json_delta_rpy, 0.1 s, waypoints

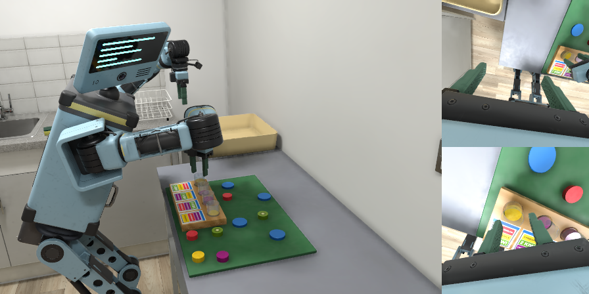R 408 -36 94, 0 0 -100, 61 -79 0, 48. L 398 216 327, 0 0 -100, 0 -100 0, 100. Base. Camera 170 -1415 717, 22 91 -35, 97 -25 -4

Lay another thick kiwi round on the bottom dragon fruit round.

{"right": {"position": {"x": 39.9, "y": -64.1, "z": 7.9}, "rotation": {"roll": 0.0, "pitch": 0.1, "yaw": -0.2}}, "left": {"position": {"x": -0.1, "y": 0.0, "z": 0.2}}, "base": {"forward": 0.7, "left": -0.8, "turn_left": 0.0}}
